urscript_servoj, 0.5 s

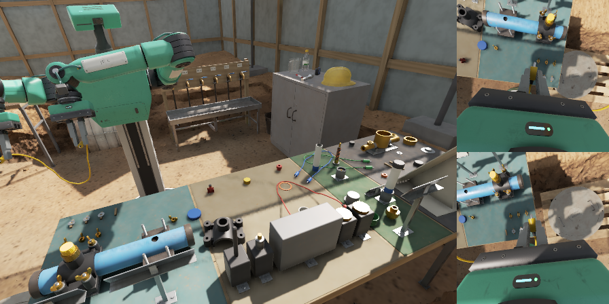R joints 117 61 -103 121 -97 78 -120, 568 -291 334, 47 1 -88, 0 -100 -1, 13. L joints 113 9 -97 99 84 -84 91, 570 -82 335, 46 1 -89, 0 -100 -1, 14. Torso joints 666. Base. Camera 1326 171 642, -82 25 -51, 33 94 -6
servoj([2.0478, 1.0705, -1.7962, 2.1136, -1.7004, 1.3662, -2.0877]) # right
rq_move(224) # right
servoj([1.9658, 0.1509, -1.6865, 1.7325, 1.4637, -1.4626, 1.5910]) # left
rq_move(224) # left
set_torso([0.666])
set_base([0.000, 0.000, 0.0000])

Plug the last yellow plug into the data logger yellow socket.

servoj([2.0481, 1.0678, -1.7962, 2.1132, -1.7004, 1.3677, -2.0860]) # right
rq_move(255) # right
servoj([1.9654, 0.1535, -1.6861, 1.7340, 1.4635, -1.4613, 1.5902]) # left
rq_move(255) # left
set_base([0.018, 0.080, 0.0002])
